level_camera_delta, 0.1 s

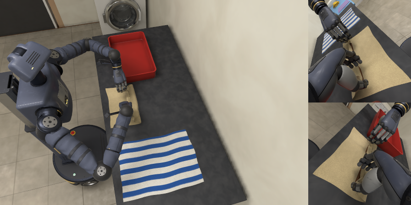R -173 1148 646, 1 100 0, -24 1 97, 48, tips 15 15 124, 21 78 125, 4 79 125, -12 79 122, -28 81 109. L -226 1148 855, 1 100 0, -24 0 97, 48, tips 15 -15 124, 21 -79 126, 4 -78 125, -13 -79 121, -28 -80 109. Base. Camera 2082, 1 84 54, 100 -1 0

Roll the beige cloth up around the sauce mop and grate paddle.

R458504480501500500499t500500500i500501500r500500500l500499499 L454504498500500501499t500500500i500500500m500500500r500500500l500501500 B500500500
